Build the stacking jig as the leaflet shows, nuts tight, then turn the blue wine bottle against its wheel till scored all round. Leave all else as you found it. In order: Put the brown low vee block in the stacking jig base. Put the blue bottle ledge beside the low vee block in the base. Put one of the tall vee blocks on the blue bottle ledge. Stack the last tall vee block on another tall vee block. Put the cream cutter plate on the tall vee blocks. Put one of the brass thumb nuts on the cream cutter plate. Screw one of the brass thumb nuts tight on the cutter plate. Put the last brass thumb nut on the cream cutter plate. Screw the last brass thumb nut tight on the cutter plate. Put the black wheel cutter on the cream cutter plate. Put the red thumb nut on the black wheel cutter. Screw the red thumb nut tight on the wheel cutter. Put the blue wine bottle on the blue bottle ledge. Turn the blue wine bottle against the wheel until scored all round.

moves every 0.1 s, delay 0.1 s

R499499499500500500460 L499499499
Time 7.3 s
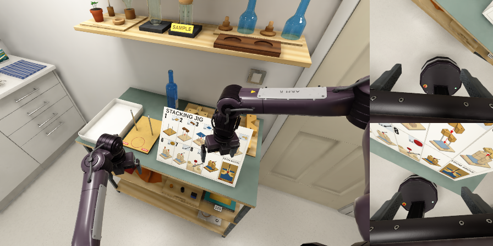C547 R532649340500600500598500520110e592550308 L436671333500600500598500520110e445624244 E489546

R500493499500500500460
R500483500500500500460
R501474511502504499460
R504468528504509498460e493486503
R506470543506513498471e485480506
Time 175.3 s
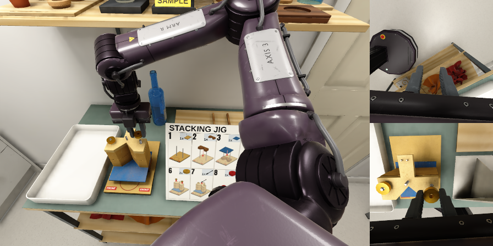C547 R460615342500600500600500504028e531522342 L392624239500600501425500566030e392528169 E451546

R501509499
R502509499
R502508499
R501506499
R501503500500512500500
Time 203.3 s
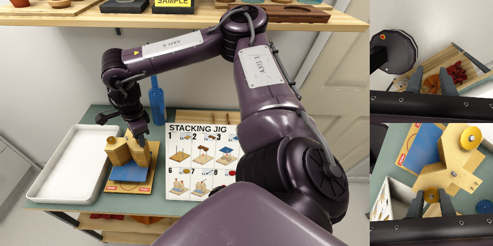C547 R460623342500600500454500589027e531533346 L392623239500600501425500566030e392528169 E451546

R501500500500558500500e497502500
R501500500500557500500e497497499
R501500500500557500500
R501500500500557500500e498504501
R501500500500558500500
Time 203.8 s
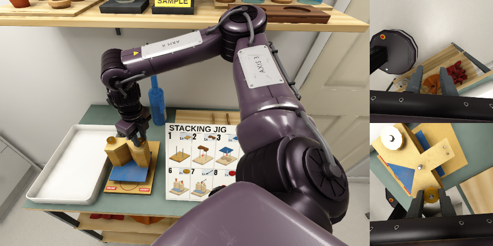C547 R460623342500600500557500582027e531533346 L392624239500600501425500566030e392528169 E451546

R501500500500549500500
R501500500500526500500
hold
hold
R501500500500500500511
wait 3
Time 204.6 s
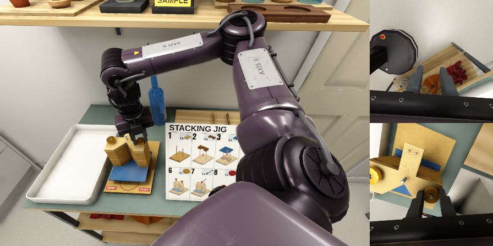C547 R460623342500600500592500539027e531535346 L392623239500600501425500566030e392528169 E451546

hold
hold
R501499498500498500500
R501499498500482500500e497496499
R501499499500462500500
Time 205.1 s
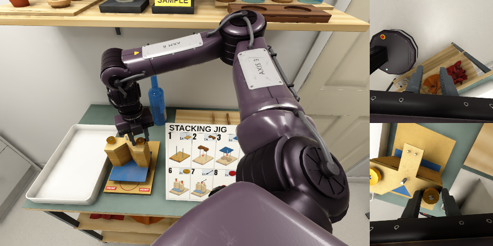C547 R460623342500600500592500540038e531535346 L392623239500600501425500566030e392528169 E451546

R501499499500451500500e496492498
R501499500500449500500
R501499500500449500500
R501500499500449500500e495492497
R501500499500448500500
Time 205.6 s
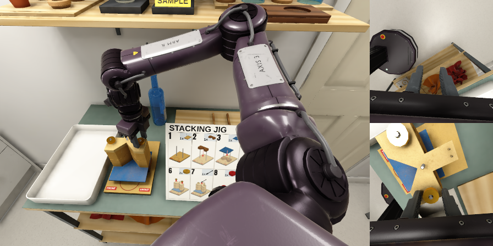C547 R460623342500600500529500596038e531532345 L392624239500600501425500566030e392528169 E451546

R501499499500448500500
R501499499500449500500
R501499500500449500500e496492497
R501499500500448501500
R501499499500448501500
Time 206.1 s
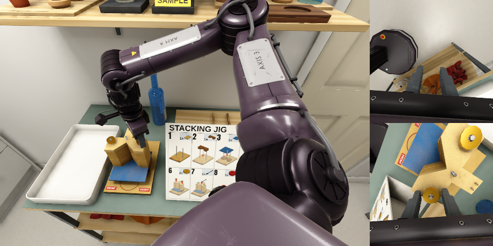C547 R460623342501600500437501577038e530527344 L392623239500600501425500566030e392528169 E451546

R501500499500449500500
R501499499501449500500
R501499499501449500500
R501499499500450500500e499505502
R501499500500466500500
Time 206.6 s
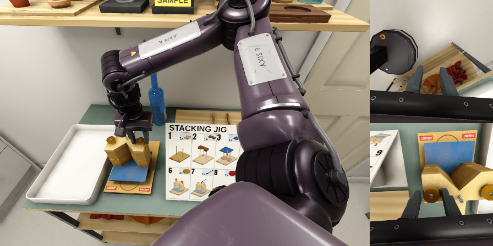C547 R460623342500600500400500490038e529524342 L392623239500600501425500566030e392528169 E451546

R502500500500487500500
hold
R501500499500500500500
hold
R500499499500500500480
hold
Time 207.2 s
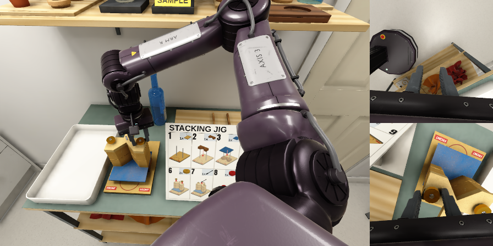C547 R460623342500600500408500461038e529526343 L392623239500600501425500566030e392528169 E451546

hold
hold
hold
hold
R501499499500501500500
R501499499500518500500
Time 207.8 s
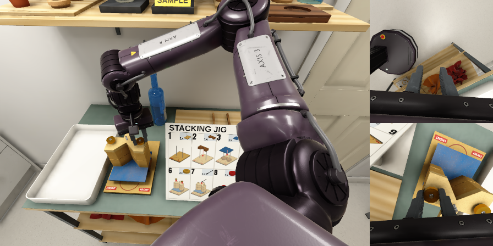C547 R460623342500600500408500461027e529526343 L392623239500600501425500566030e392528169 E451546

R501499499500539500500
R501499499500549500500
R501499499500551500500
R501499499500552500500e499506502
R501499499500551500500
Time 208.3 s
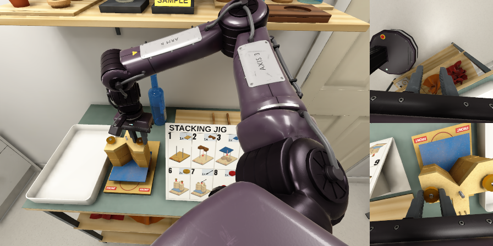C547 R460623342500600500404500527027e530530345 L392623239500600501425500566030e392528169 E451546

R500499499500551500500
R500499499500552500500e498506502
R500499500500552500500e497501500
R500499500500552500500e497497499
R500499500500552500500
